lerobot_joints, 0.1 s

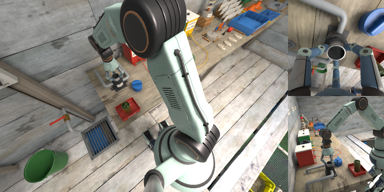R joints -16 28 88 -4 55 -157, 501 146 114, -1 -2 -100, -100 7 1, 44, tips 0 -30 146, 27 15 146, -26 15 146. Torso joints 217. Base. Camera 31 179 645, 40 -22 -89, -48 -88 0
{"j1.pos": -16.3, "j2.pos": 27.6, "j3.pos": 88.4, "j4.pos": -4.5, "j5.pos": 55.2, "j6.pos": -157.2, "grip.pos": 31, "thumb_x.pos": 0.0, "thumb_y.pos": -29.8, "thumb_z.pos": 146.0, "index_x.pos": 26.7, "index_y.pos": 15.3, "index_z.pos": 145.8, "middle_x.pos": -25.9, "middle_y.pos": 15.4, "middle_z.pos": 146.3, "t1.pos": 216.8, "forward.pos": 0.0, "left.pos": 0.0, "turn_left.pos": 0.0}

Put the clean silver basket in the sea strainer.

{"j1.pos": -16.4, "j2.pos": 27.8, "j3.pos": 88.5, "j4.pos": -4.5, "j5.pos": 54.9, "j6.pos": -156.9, "grip.pos": 22, "thumb_x.pos": 0.0, "thumb_y.pos": -28.9, "thumb_z.pos": 145.5, "index_x.pos": 25.3, "index_y.pos": 14.8, "index_z.pos": 145.4, "middle_x.pos": -24.4, "middle_y.pos": 14.0, "middle_z.pos": 145.8, "t1.pos": 216.8, "forward.pos": -0.1, "left.pos": 0.0, "turn_left.pos": 0.0}
